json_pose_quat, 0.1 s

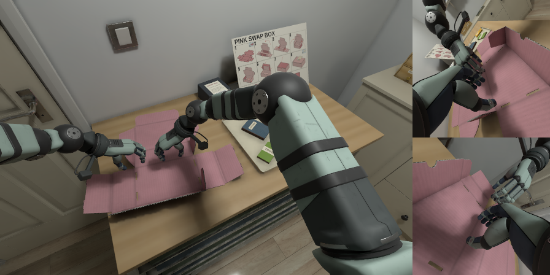R 557 -5 69, 4 1 -100, 1 100 1, 45, tips 12 11 104, 18 68 105, 4 68 105, -11 69 102. L 536 116 99, 2 -7 -100, -25 97 -8, 44, tips 12 -11 105, 18 -68 106, 3 -68 105, -10 -68 102. Base. Head -14 49. Camera 131 -18 635, 64 -16 -75, -25 -97 0
{"right": {"position": [0.557, -0.005, 0.069], "rotation": [0.019, 0.007, 1.000, 0.005], "gripper": 0.045, "thumb": [0.012, 0.011, 0.104], "index": [0.018, 0.068, 0.105], "middle": [0.004, 0.068, 0.105], "ring": [-0.011, 0.069, 0.102]}, "left": {"position": [0.536, 0.116, 0.099], "rotation": [0.006, -0.127, 0.991, -0.038], "gripper": 0.044, "thumb": [0.012, -0.011, 0.105], "index": [0.018, -0.068, 0.106], "middle": [0.003, -0.068, 0.105], "ring": [-0.010, -0.068, 0.102]}, "base": [0.000, 0.000, 0.000], "head": [-0.250, 0.850]}

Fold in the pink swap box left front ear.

{"right": {"position": [0.565, 0.008, 0.037], "rotation": [0.022, 0.008, 1.000, 0.005], "thumb": [0.012, 0.010, 0.104]}, "left": {"position": [0.519, 0.141, 0.114], "rotation": [0.006, -0.185, 0.982, -0.047], "gripper": 0.045, "thumb": [0.013, -0.011, 0.105]}, "head": [-0.249, 0.850]}
